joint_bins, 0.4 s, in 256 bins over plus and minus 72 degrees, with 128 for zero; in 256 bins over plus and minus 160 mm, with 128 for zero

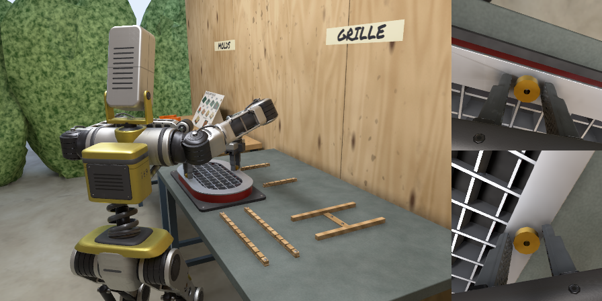R joints 112 42 -124 88 -72 73 145, 497 -252 69, 0 0 -100, 96 -29 0, 36. L joints 91 3 -91 93 -89 88 -142, 370 -68 69, 0 0 -100, 78 63 0, 36. Torso joints 346. Base. Camera -994 -558 569, 94 22 -27, 22 -98 -4

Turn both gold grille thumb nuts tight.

123 130 136 128 124 132 48 84 128 128 128 128 128 128 213 84 128 128 128 128
